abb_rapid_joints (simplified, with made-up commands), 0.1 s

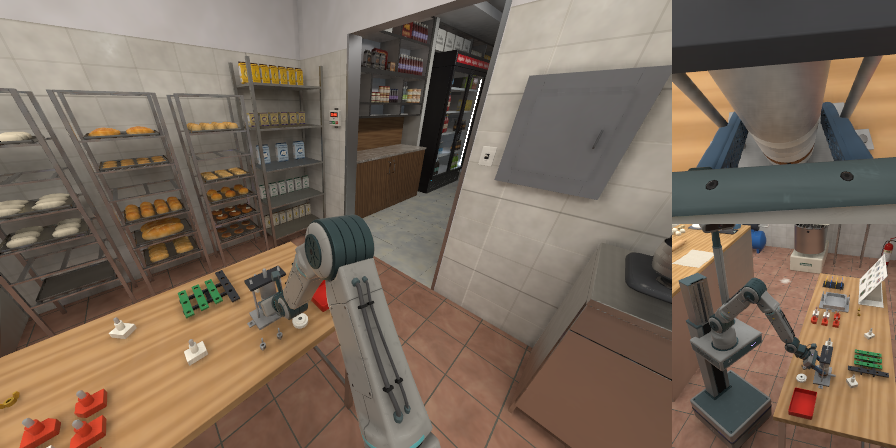R joints -6 37 11 117 -10 -27 -2, 656 195 67, 74 35 -58, 42 -91 -1, 63. Torso joints 497. Base. Camera 11 125 697, 85 -24 -47, -27 -96 0
MoveAbsJ [-6.0,36.8,11.1,117.0,-10.0,-27.3,-1.8], v10, fine, tool0;
g_MoveTo 62.7;
Set_torso [497.2];
Set_base [0.0,0.0,0.0];

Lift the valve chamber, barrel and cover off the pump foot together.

g_MoveTo 22.7;
